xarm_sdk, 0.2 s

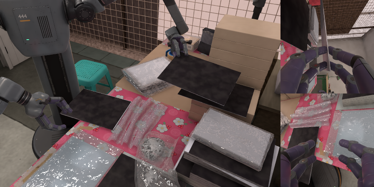R 472 54 162, 2 64 -77, 83 -44 -35, 59, tips 22 -40 176, 22 39 176, -22 39 175, -22 -39 176. L 295 703 291, 98 -18 0, -1 -9 100, 0, tips 22 6 175, 22 -8 175, -22 -7 175, -22 8 175. Camera 1267 200 905, -75 21 -63, 27 96 0
right.set_servo_cartesian([471.8, 53.9, 162.1, -155.8, -32.6, 48.2])
right.set_gripper_position(334)
right.move_thumb(22.1, -39.6, 176.0)
right.move_index(22.1, 39.1, 176.2)
right.move_middle(-22.1, 39.4, 175.5)
right.move_ring(-22.1, -39.4, 175.9)
left.set_servo_cartesian([295.2, 703.3, 291.2, 90.2, -5.3, 79.7])
left.set_gripper_position(0)
left.move_thumb(22.2, 6.5, 175.0)
left.move_index(22.1, -8.0, 175.1)
left.move_middle(-22.1, -6.5, 175.2)
left.move_ring(-22.1, 8.0, 175.1)

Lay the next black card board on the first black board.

right.set_servo_cartesian([471.7, 54.0, 162.2, -155.9, -32.5, 48.2])
right.set_gripper_position(336)
right.move_thumb(22.1, -39.2, 176.6)
right.move_index(22.1, 39.4, 176.2)
right.move_middle(-22.1, 39.0, 175.4)
right.move_ring(-22.1, -39.4, 176.3)
left.set_servo_cartesian([282.2, 733.3, 277.5, 90.2, -1.0, 81.7])
left.move_thumb(22.2, -19.4, 160.0)
left.move_index(22.1, 28.1, 152.9)
left.move_middle(-22.1, 29.4, 152.4)
left.move_ring(-22.1, -26.8, 153.1)
